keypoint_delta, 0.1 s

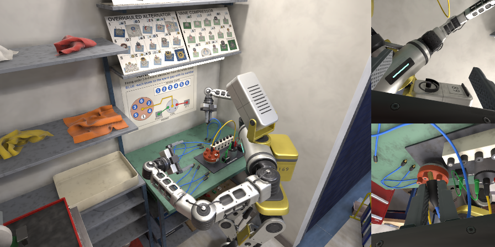R 154 831 1407, -4 82 -57, 88 29 37, 14. L -5 699 875, 72 13 68, -39 -74 55, 110. Base. Camera 1043, 0 52 86, 100 1 0

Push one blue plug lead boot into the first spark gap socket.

R516524479516493492494481475 L500500500 B500500500
